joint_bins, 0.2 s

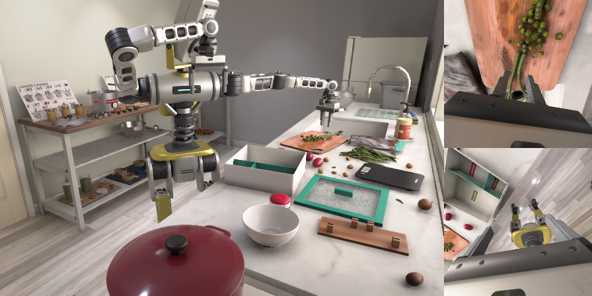R joints 125 8 -79 98 -53 98 -84, 276 38 344, 0 0 -100, 0 -100 0, 110. L joints 91 111 -100 39 97 -84 -147, 24 786 85, 0 0 -100, -96 -27 0, 35. Torso joints 481. Base. Camera 1329 -307 504, -88 33 -33, 35 94 0

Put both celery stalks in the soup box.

128 128 128 128 128 128 128 255 143 125 103 123 134 138 128 81 128 128 128 128
